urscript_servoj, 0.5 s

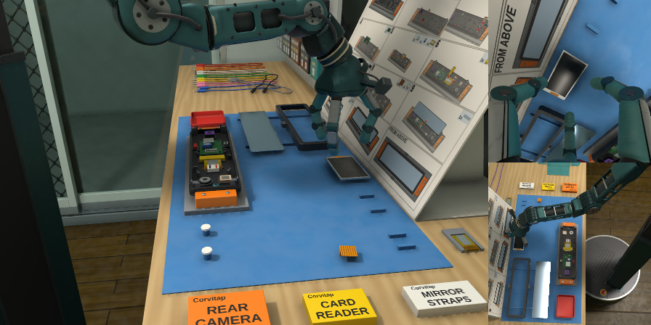R joints -46 24 69 -13 -52 -160, 450 350 70, 3 2 -100, -86 -50 -4, 77, tips 0 -49 152, 40 23 152, -40 23 152. Torso joints 787. Base. Camera 594 -423 370, -37 83 -41, 92 40 -2
servoj([-0.8005, 0.4134, 1.2054, -0.2309, -0.9148, -2.7925])
rq_move(121)
set_thumb([0.000, -0.049, 0.152])
set_index([0.040, 0.023, 0.152])
set_middle([-0.040, 0.023, 0.152])
set_torso([0.787])
set_base([0.000, 0.000, 0.0000])

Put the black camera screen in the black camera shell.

servoj([-0.7996, 0.4223, 1.1322, -0.2450, -0.8472, -2.7726])
rq_move(110)
set_thumb([0.000, -0.050, 0.152])
set_index([0.043, 0.025, 0.152])
set_middle([-0.044, 0.025, 0.152])
set_base([0.000, 0.000, -0.0001])
